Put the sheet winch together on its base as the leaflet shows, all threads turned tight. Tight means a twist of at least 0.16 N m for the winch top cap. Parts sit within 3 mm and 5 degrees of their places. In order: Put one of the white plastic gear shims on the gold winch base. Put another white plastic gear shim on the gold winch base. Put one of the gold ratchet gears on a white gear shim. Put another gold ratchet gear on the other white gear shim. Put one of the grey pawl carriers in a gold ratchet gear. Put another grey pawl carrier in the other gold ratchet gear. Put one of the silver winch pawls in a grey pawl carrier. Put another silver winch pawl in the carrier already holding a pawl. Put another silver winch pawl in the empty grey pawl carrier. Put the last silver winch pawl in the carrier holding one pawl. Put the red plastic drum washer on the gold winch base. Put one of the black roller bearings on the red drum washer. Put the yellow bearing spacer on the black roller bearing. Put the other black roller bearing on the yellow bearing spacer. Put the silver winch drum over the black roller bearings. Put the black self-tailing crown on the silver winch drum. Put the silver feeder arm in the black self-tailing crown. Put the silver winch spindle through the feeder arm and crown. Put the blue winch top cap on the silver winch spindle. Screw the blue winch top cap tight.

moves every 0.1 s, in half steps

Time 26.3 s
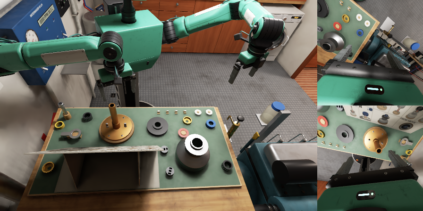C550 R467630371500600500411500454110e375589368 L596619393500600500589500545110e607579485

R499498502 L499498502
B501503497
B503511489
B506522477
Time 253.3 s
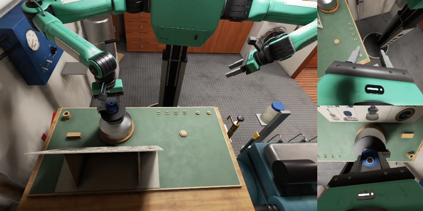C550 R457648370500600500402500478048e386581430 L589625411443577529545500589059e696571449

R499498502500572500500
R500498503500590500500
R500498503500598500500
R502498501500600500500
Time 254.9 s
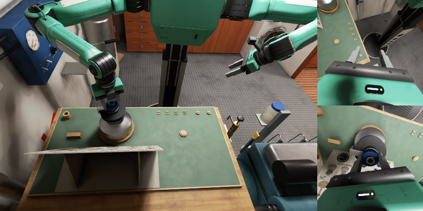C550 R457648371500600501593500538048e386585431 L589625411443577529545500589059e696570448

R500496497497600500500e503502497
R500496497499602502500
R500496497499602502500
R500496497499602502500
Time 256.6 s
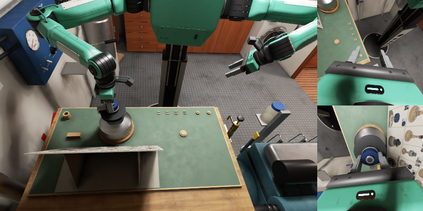C550 R457648371500600501511501401049e387588431 L589625411443577529545500589059e696571449

R501498498497518500500
R500498500
R500498500500504500500
hold
R500498500498502499517
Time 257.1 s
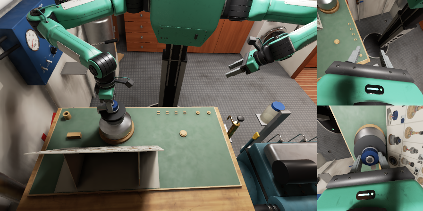C550 R457648371500600500504500400048e387588431 L589625411443577529545500589059e696571448

hold
R502498501
hold
R499494504
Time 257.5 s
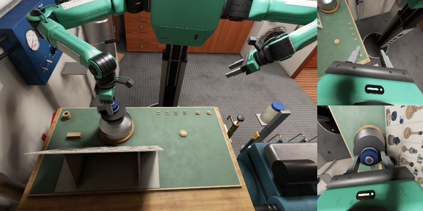C550 R458648370500600500503500400065e387588431 L589625411443577529545500589059e696571449

R499480504
R499464502
R497450500
R493442499
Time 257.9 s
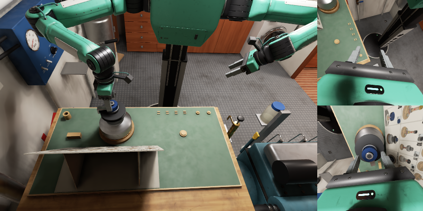C550 R457641370500600500503500400065e386586431 L589625411443577529545500589059e696571449

R477442490
R458450482
R438464470e491478513
R425474464
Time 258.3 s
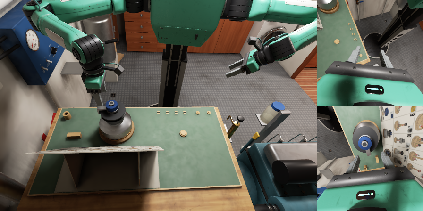C550 R449631366500600500503500400065e384581434 L589625411442577529545500589059e696571449

R421476463
R427478465
R446482474
R463488484
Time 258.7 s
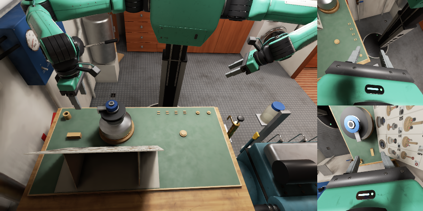C550 R433626358501600500503500400065e383579437 L589625411443577529545500589059e696571449

R483494493
hold
hold
hold
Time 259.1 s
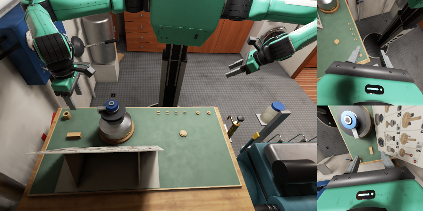C550 R431626356501600500503500400065e383579437 L589625411443577529545500589059e696571449

R500498503
hold
hold
hold
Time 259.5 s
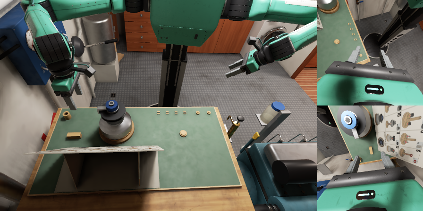C550 R431626356500600500503500400065e383579437 L589625411443577529545500589059e696571449

hold
hold
hold
hold
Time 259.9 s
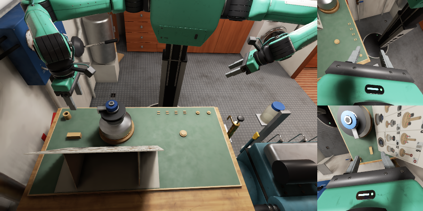C550 R431626356500600500503500400065e383579437 L589625411443577529545500589059e696571449

done
